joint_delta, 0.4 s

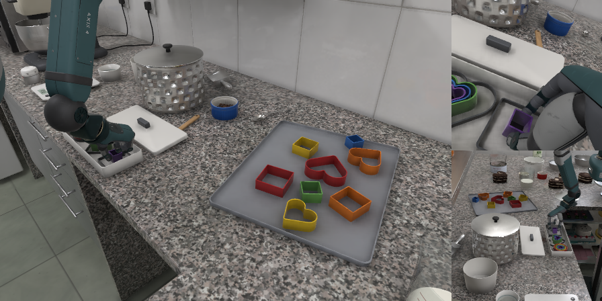R joints -37 77 132 -67 39, 309 228 27, -12 38 -92, 99 12 -8, 11, tips 15 28 124, 15 64 125, 6 43 68. Torso joints 906. Base. Camera 190 -519 498, 43 71 -56, 84 -53 -3

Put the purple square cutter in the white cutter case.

R500503496506500489t500504499i500496499m500500500
